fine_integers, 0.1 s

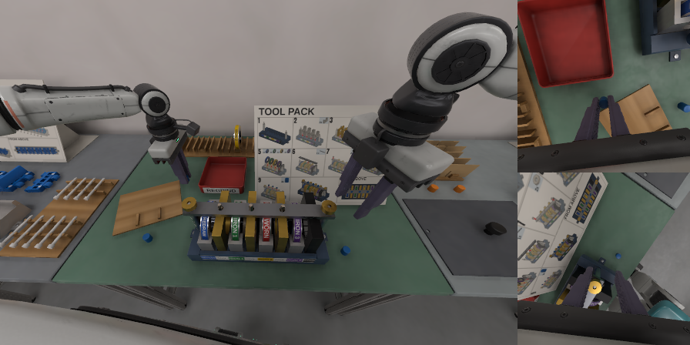R 387 -142 176, 0 0 -100, -86 -51 0, 47. L 493 322 50, -1 0 -100, -99 -14 1, 18. Base. Head 10 46. Camera 149 14 477, 69 12 -72, 17 -99 0
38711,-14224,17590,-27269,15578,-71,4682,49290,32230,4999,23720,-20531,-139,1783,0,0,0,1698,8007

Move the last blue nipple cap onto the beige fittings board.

38705,-14235,17562,-27284,15531,-70,4683,49321,32167,2351,23747,-20539,-49,0,-1,0,-3,1688,8005
